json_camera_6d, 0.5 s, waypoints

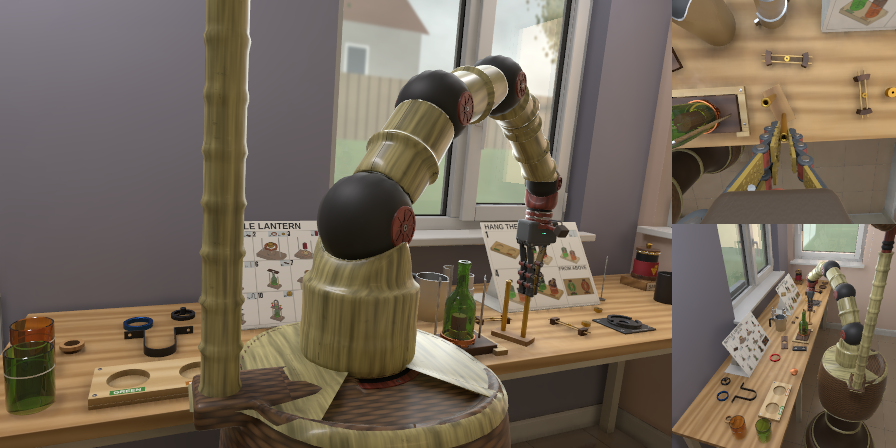R 508 166 1233, -5 99 16, 93 -1 36, 11. Base. Camera 486, 6 -99 -16
{"arm": {"position": [0.508, 0.166, 1.233], "rotation": [-0.358, -0.171, 0.918, 0.932, -0.011, 0.362], "gripper": 0.011}, "base": [0.000, 0.000, 0.000]}

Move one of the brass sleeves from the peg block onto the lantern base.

{"arm": {"position": [0.500, 0.027, 1.206], "rotation": [-0.358, -0.173, 0.918, 0.932, -0.012, 0.361], "gripper": 0.000}, "base": [0.000, 0.000, 0.000]}
